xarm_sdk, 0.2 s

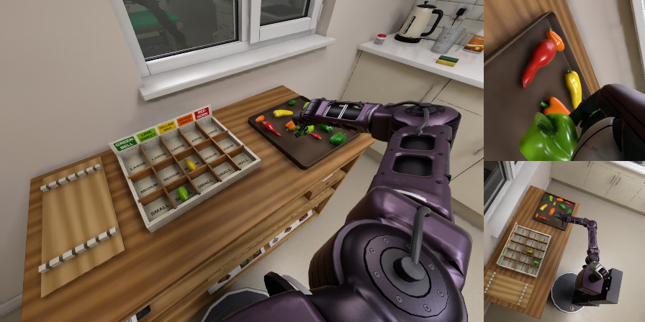R 472 -589 95, -6 -45 -89, 99 -12 0, 26, tips 13 13 104, 13 65 105, 5 37 56, -8 34 50, -18 33 45. Base. Head -34 49. Camera 114 -48 583, 54 -37 -75, -56 -83 0
arm.set_servo_cartesian([472.0, -589.0, 95.1, -179.9, 27.2, 82.9])
arm.set_gripper_position(271)
arm.move_thumb(13.1, 12.6, 104.3)
arm.move_index(12.5, 64.7, 105.1)
arm.move_middle(5.5, 36.9, 56.3)
arm.move_ring(-8.3, 33.6, 50.3)
arm.move_little(-17.9, 33.4, 45.2)
base.move(0.0, 0.0, 0.0)
head.move(-34.4, 48.8)

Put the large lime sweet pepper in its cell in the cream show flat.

arm.set_servo_cartesian([499.3, -558.8, 101.6, -179.9, 27.1, 97.4])
arm.set_gripper_position(116)
arm.move_thumb(13.6, 23.7, 103.0)
arm.move_index(13.8, 52.4, 103.3)
arm.move_middle(5.5, 36.9, 55.5)
arm.move_ring(-8.4, 33.7, 49.5)
arm.move_little(-17.6, 33.8, 43.9)
base.move(-0.1, 0.1, 0.0)
